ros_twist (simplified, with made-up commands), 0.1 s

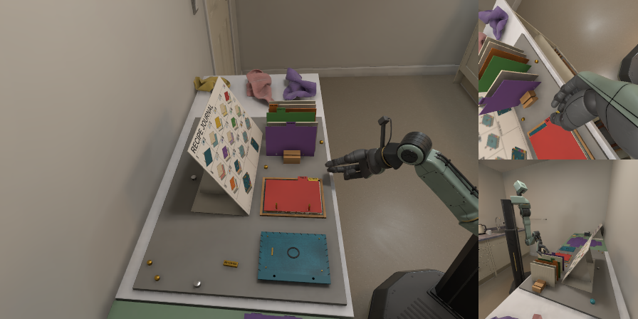R 257 -492 83, 69 -66 -31, -57 -23 -79, 11, tips 19 41 149, 31 71 150, 9 71 150, -14 48 80. Base. Camera 875 8 817, -36 -65 -67, -83 55 -8

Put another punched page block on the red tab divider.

twist: {linear: {x: -0.061, y: -0.084, z: 0.028}, angular: {x: -0.57, y: 0.27, z: 0.10}}
gripper: {position: 0.011}
thumb: {thumb_x: 0.000, thumb_y: 0.000, thumb_z: 0.000}
index: {index_x: 0.000, index_y: 0.000, index_z: 0.000}
middle: {middle_x: 0.000, middle_y: 0.000, middle_z: 0.000}
ring: {ring_x: 0.000, ring_y: 0.000, ring_z: 0.000}
cmd_vel: {linear: {x: 0.000, y: 0.000}, angular: {z: 0.00}}
